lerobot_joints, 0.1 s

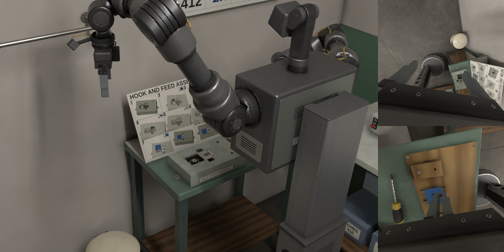R joints 90 50 -121 104 -59 -7 -131, 465 -382 77, 1 0 -100, -100 -5 -1, 8. L joints 3 146 3 107 -73 55 -5, 344 494 548, 0 0 -100, 86 -51 0, 110. Torso joints 819. Base. Camera -824 1043 1169, 69 -51 -52, -58 -81 2
{"right_j1.pos": 90.4, "right_j2.pos": 50.2, "right_j3.pos": -121.3, "right_j4.pos": 103.6, "right_j5.pos": -59.4, "right_j6.pos": -7.0, "right_j7.pos": -131.4, "right_grip.pos": 7, "left_j1.pos": 2.7, "left_j2.pos": 146.5, "left_j3.pos": 3.0, "left_j4.pos": 106.8, "left_j5.pos": -73.4, "left_j6.pos": 55.1, "left_j7.pos": -4.9, "left_grip.pos": 100, "t1.pos": 819.1, "forward.pos": 0.0, "left.pos": 0.0, "turn_left.pos": 0.0}

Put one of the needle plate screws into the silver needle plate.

{"right_j1.pos": 90.6, "right_j2.pos": 43.8, "right_j3.pos": -121.0, "right_j4.pos": 107.8, "right_j5.pos": -60.6, "right_j6.pos": -8.5, "right_j7.pos": -124.7, "right_grip.pos": 5, "left_j1.pos": 2.7, "left_j2.pos": 146.5, "left_j3.pos": 3.0, "left_j4.pos": 106.7, "left_j5.pos": -73.5, "left_j6.pos": 55.1, "left_j7.pos": -5.0, "left_grip.pos": 100, "t1.pos": 818.7, "forward.pos": 0.0, "left.pos": 0.0, "turn_left.pos": 0.0}
